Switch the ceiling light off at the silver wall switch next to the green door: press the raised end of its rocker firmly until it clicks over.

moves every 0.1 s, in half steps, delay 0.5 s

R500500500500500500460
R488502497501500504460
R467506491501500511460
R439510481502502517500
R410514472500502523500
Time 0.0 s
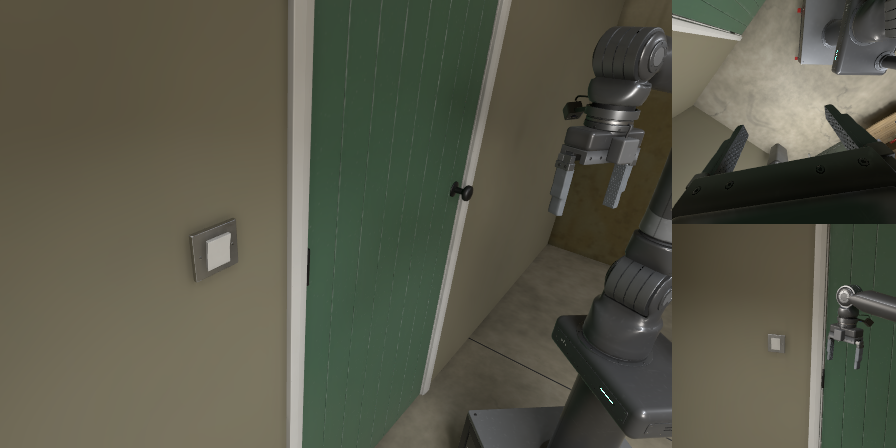C527 R603570410502600494593501537110e685535465

R393520467501502527500
R387520467502502532500
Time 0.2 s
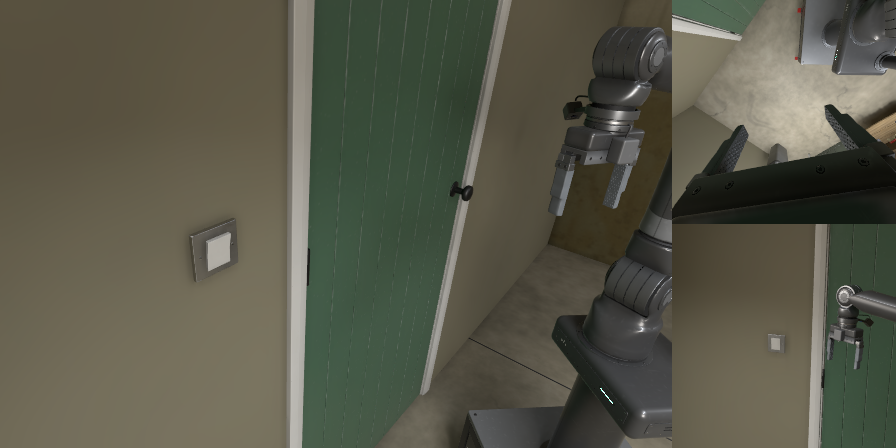C527 R602570409500600494593502537110e685535464

R387518467502502532460
R386518469502502532460
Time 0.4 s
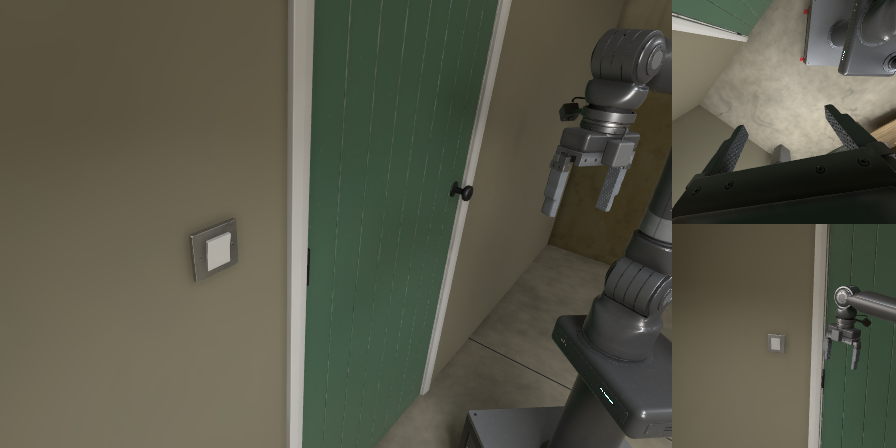C527 R596571407495600495593507537110e682535463

R386518469502502532460
R386516469502502532460
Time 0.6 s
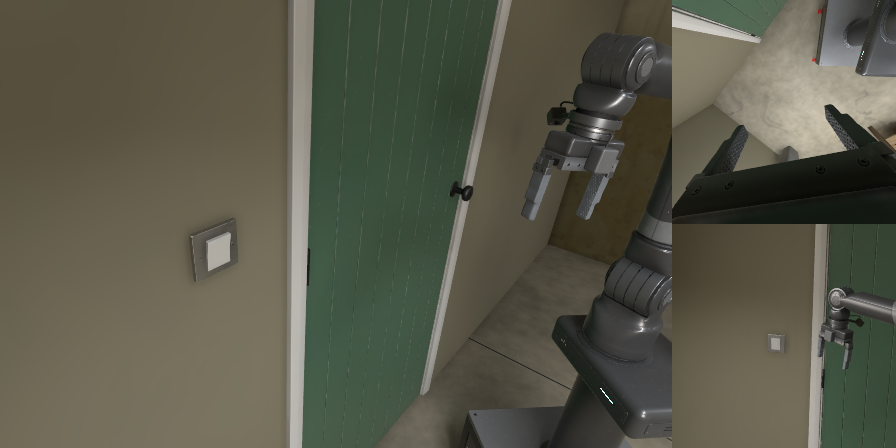C527 R585573404485599495592516536102e677536459

R386516471502500532460
R385516473502500530460
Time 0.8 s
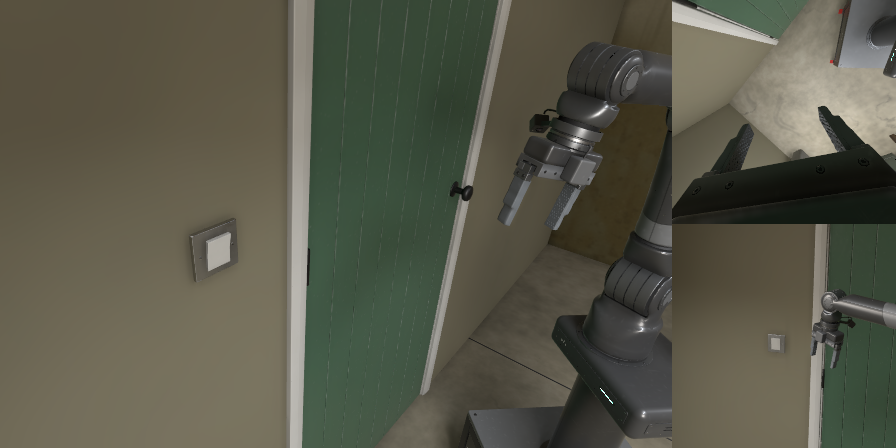C527 R573575400474597496590526535084e671536456

R385516475500502529460
R385516475500502531461
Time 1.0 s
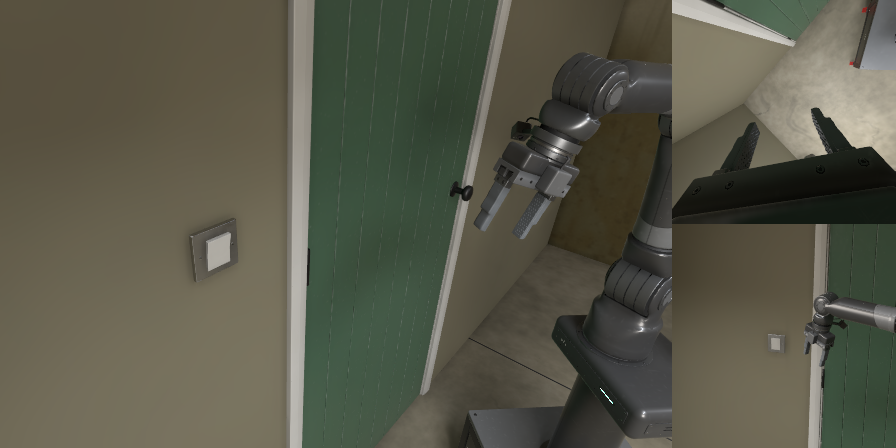C527 R561577397464593497587535535066e666538452

R386514477502502532500
R385512479502502532500
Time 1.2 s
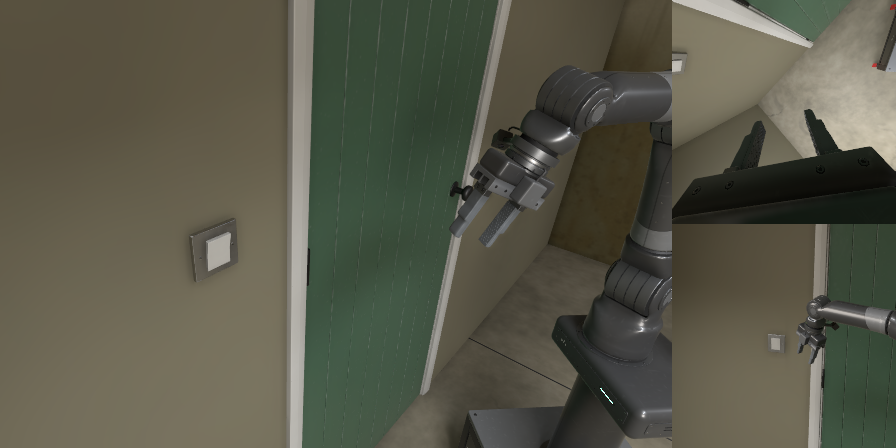C527 R549579394454589498583544535048e660540449

R382512483502502532500
R384512485502502532500
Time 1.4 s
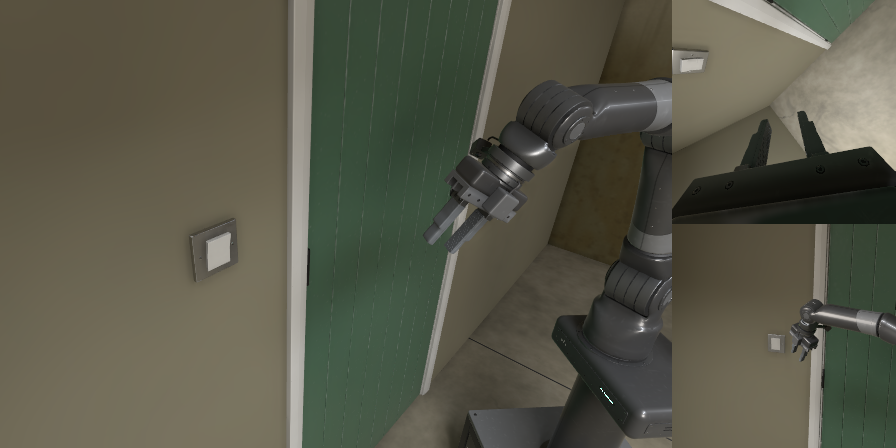C527 R536581391445583499578552534030e653543445

R383512489502502532500
R384510493502502532500
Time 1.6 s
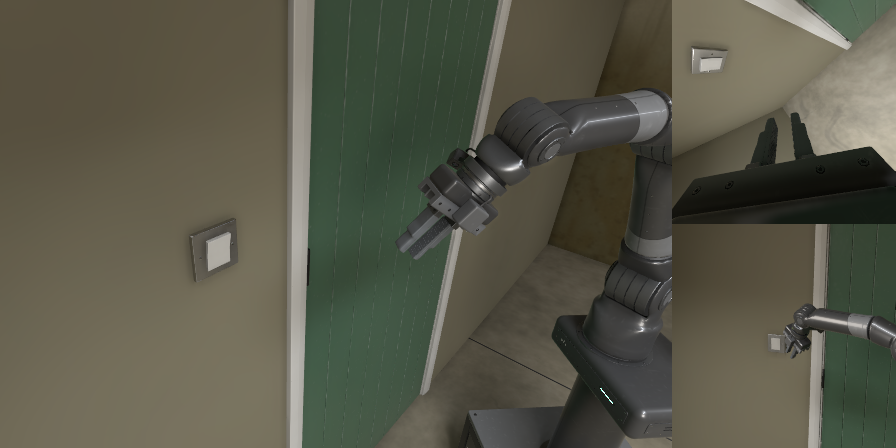C527 R524583388436577499572560534012e647546440

R384510502502502532500
R384506508502500532500
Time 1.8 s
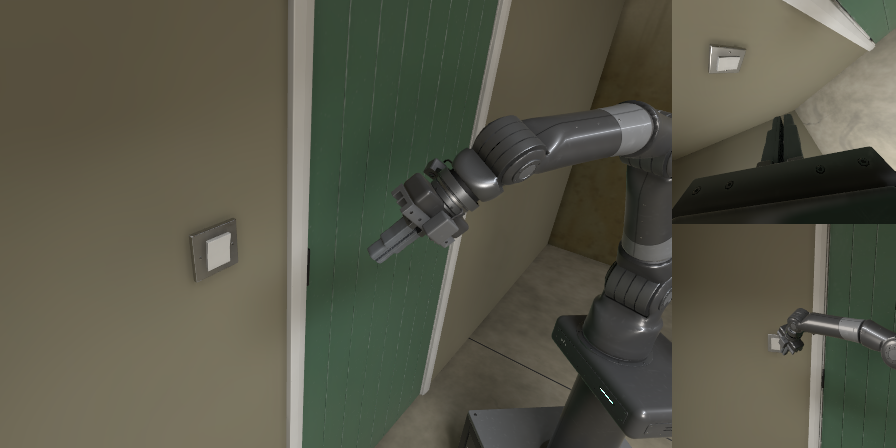C527 R512584386428569500565568534000e641550436

R393504519502500530500
R408500527502502530500
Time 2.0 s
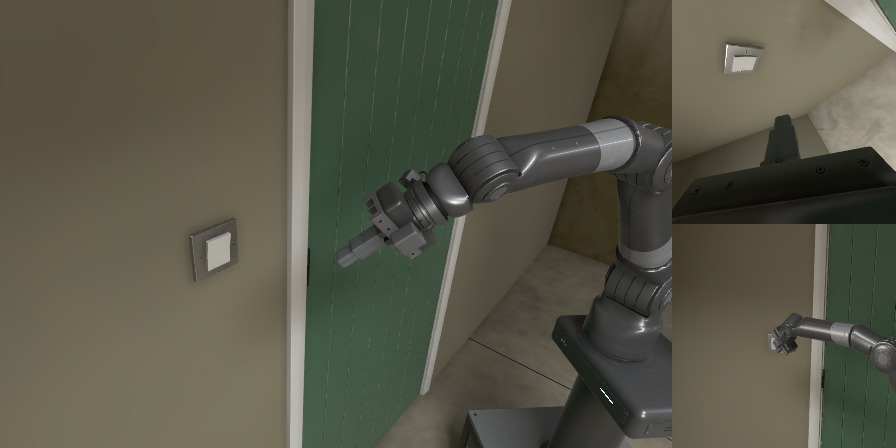C527 R499585385421561502558574534000e634556432

R431496527501502525500
R457498521501500519500
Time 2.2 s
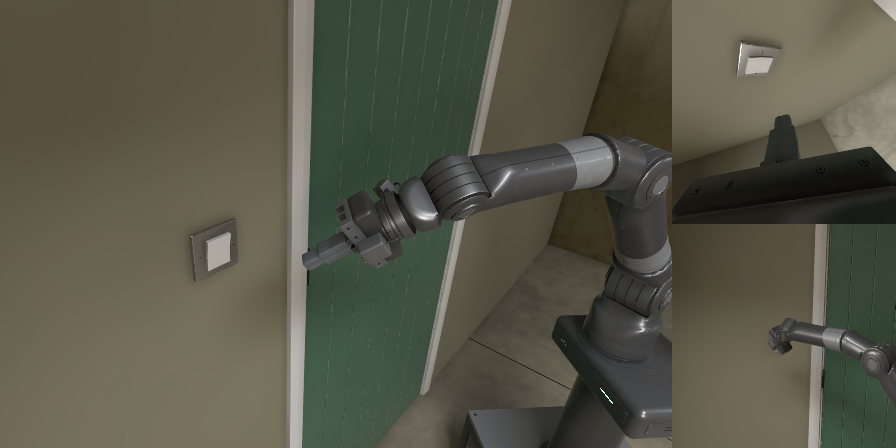C527 R487587384415552503550580534000e627563428

R479496515
R492498506501500504500
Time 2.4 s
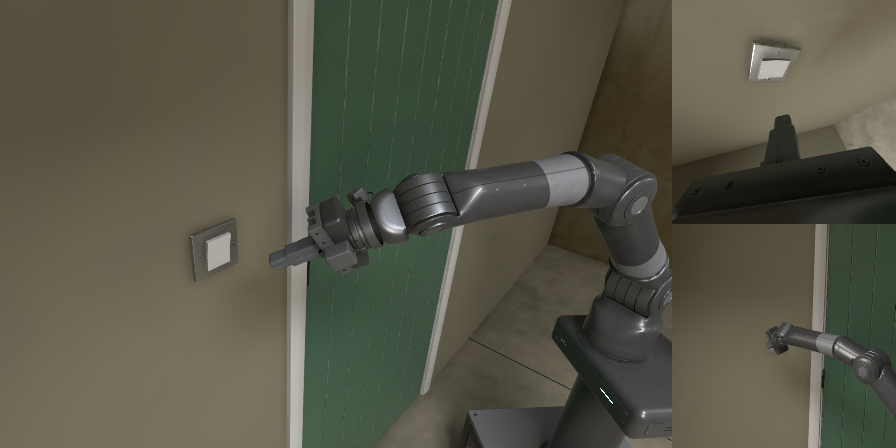C527 R475587386410543503541584534000e619570426

hold
hold
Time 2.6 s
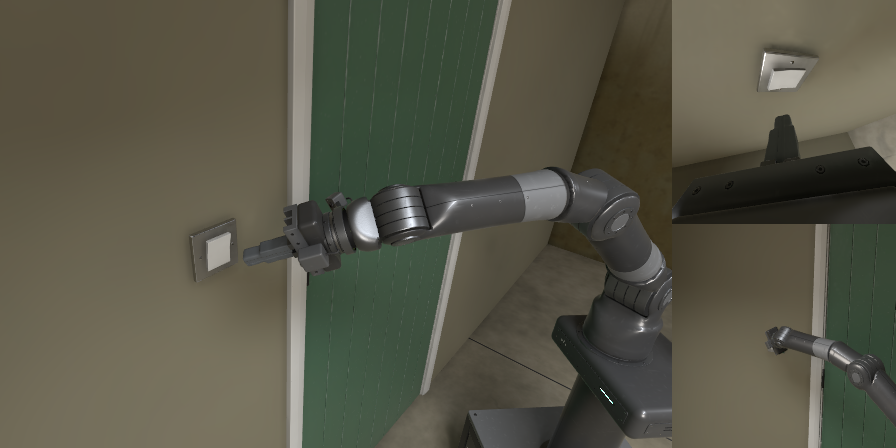C527 R467587389406534504533588535000e615576424

R499500502
R489502511
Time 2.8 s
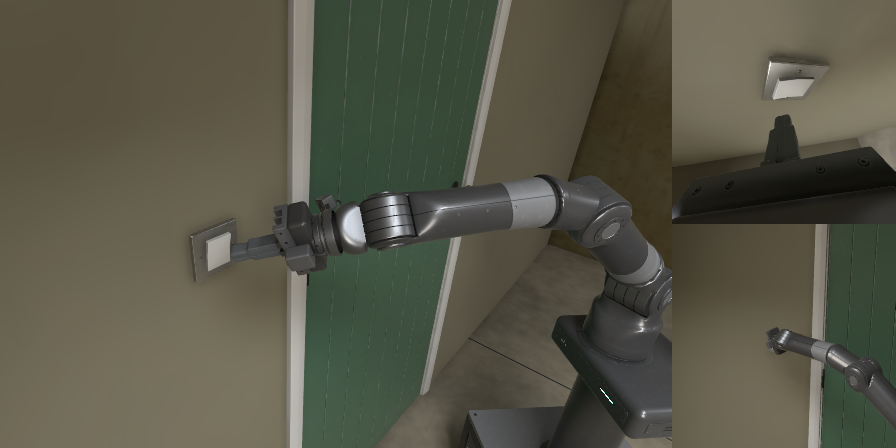C527 R465587390405530504530589535000e614577424

R477506523
R471506531
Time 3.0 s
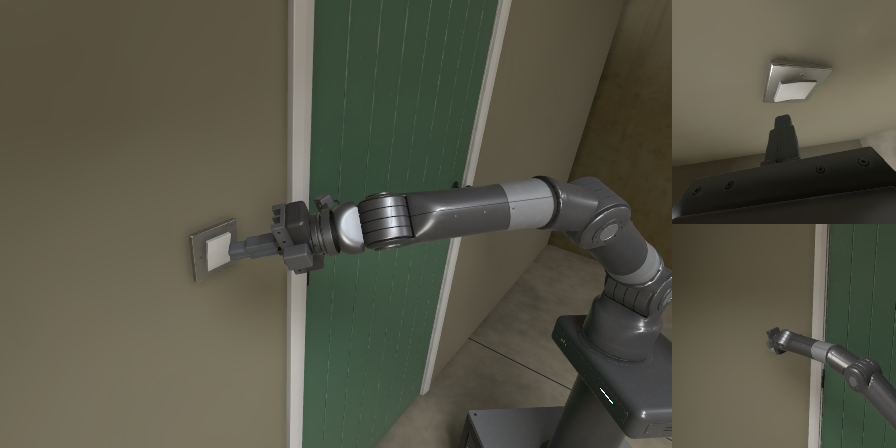C527 R464587391405529504529589535000e614577424

R471504530
R475504524
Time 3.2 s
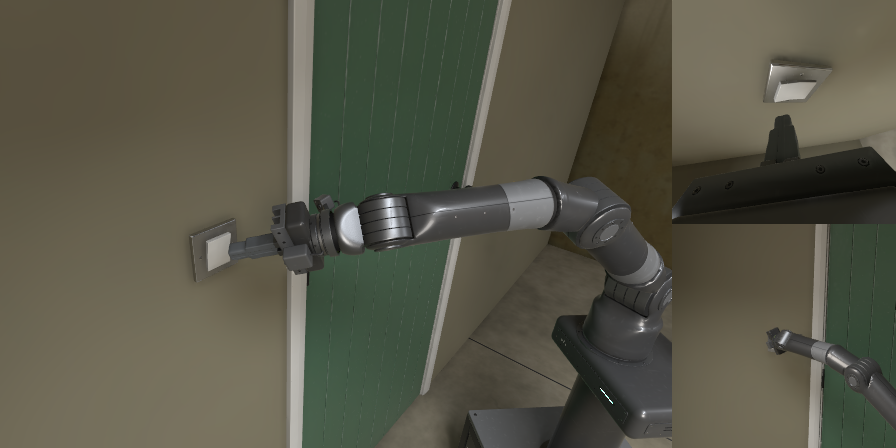C527 R464587391405529504529589535000e614577424

R481500516
R487500511
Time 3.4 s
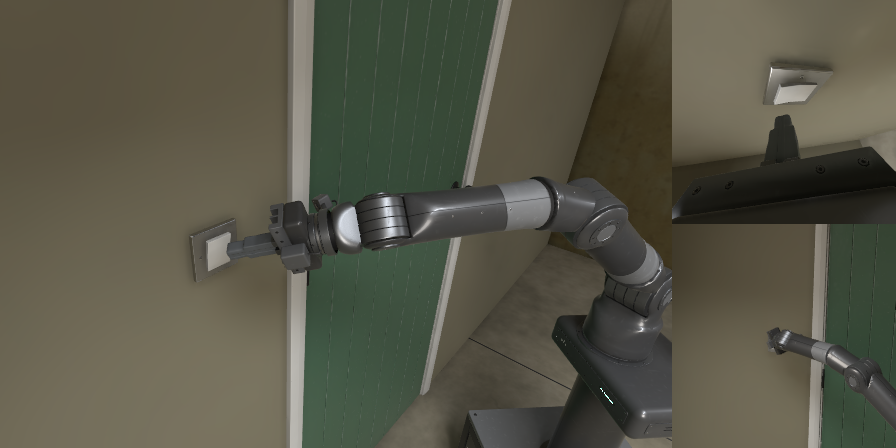C527 R462588393405530504529589535000e612579425

hold
hold
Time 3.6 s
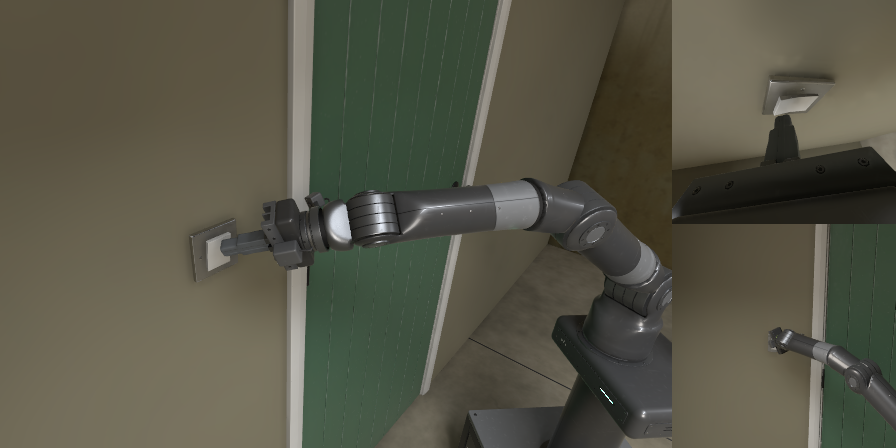C527 R459588396405530504529589535000e609581427

R495500503
R507500496500502500540
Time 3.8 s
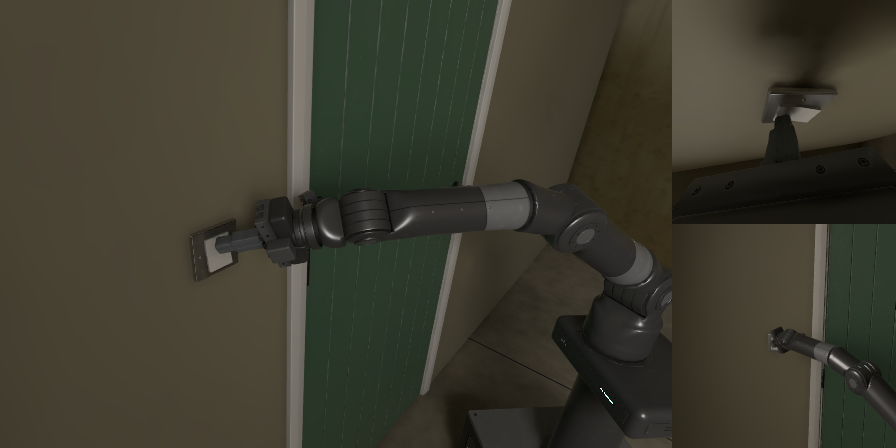C527 R458588397405530504529589535000e607582428

R530500481499500496540
R555498465500500492540
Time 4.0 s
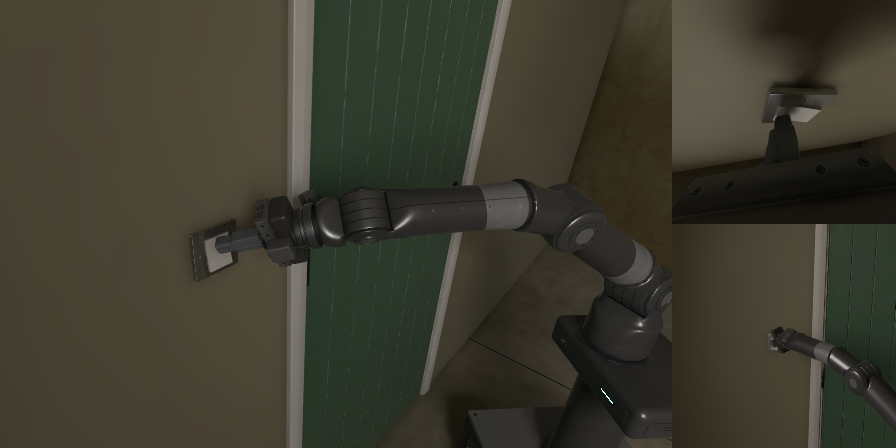C527 R458588397405530504530589535000e607582429

R573494460499500487540
R581496460498500483540
R586492465499500481540
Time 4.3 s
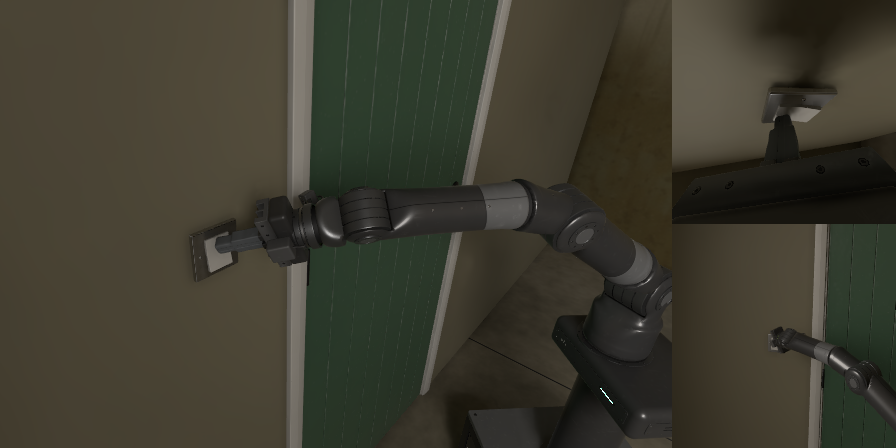C527 R458588397405530504530589535000e608582428

R583494469499500481540
R573494476498500483540
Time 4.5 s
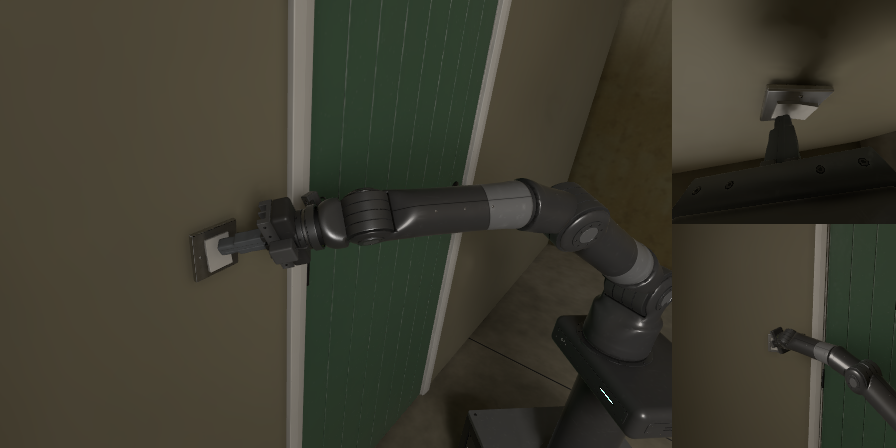C527 R462588395405532504532588534000e613577426

R561496481500500485540e532470513
R543496487501500490540
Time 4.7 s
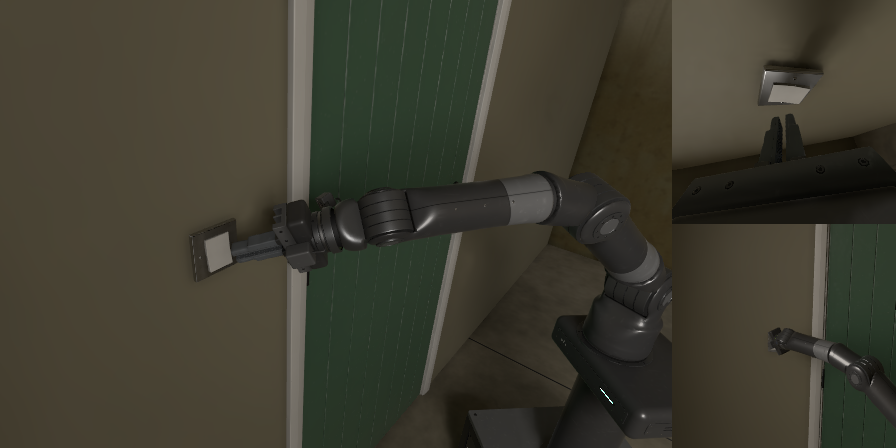C527 R470588390407537504536587534016e619571425

R524496494500500494540
R511498497499500496540
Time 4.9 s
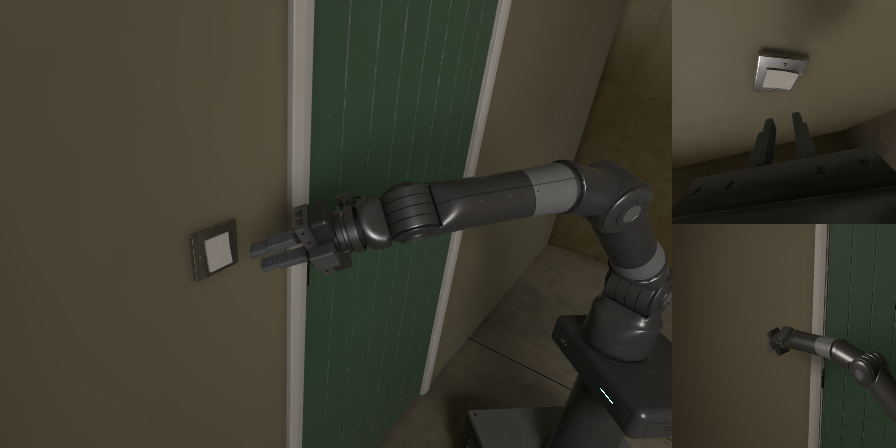C527 R479587387410543504542584534034e625565425

R504498499501500498535
hold
